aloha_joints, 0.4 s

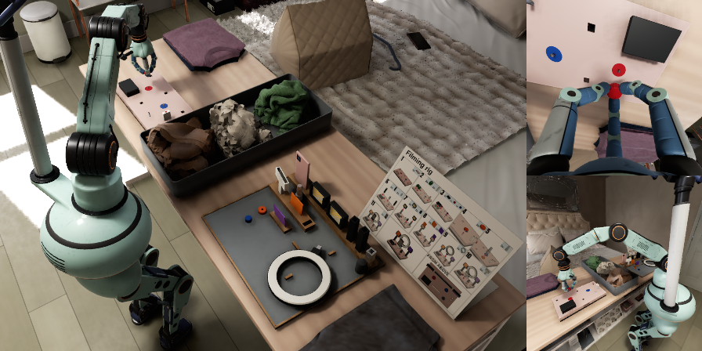R joints -38 48 61 -6 64 -17, 497 393 924, 0 0 -100, 54 84 0, 16, tips 0 -16 146, 14 9 146, -14 8 146. Torso joints 266. Base. Camera -498 -999 2098, 53 42 -74, 62 -78 -1
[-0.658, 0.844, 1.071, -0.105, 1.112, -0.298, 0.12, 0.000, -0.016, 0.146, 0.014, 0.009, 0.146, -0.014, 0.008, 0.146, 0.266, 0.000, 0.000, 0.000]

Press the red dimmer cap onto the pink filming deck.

[-0.664, 0.927, 1.056, -0.111, 1.034, -0.300, 0.01, 0.000, -0.001, 0.138, -0.004, -0.002, 0.135, 0.005, -0.002, 0.135, 0.266, 0.000, 0.000, 0.000]
